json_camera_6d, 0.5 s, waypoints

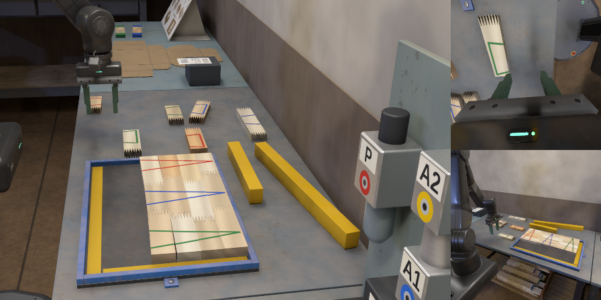R -324 -109 1512, -2 92 40, -98 6 -17, 57. Base. Camera 619, 2 -91 -41
{"arm": {"position": [-0.324, -0.109, 1.512], "rotation": [0.182, 0.397, -0.900, -0.983, 0.058, -0.174], "gripper": 0.057}, "base": [0.000, 0.000, 0.000]}

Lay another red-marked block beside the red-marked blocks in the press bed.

{"arm": {"position": [-0.382, -0.187, 1.685], "rotation": [0.182, 0.405, -0.896, -0.983, 0.058, -0.174], "gripper": 0.057}, "base": [0.000, 0.000, 0.000]}
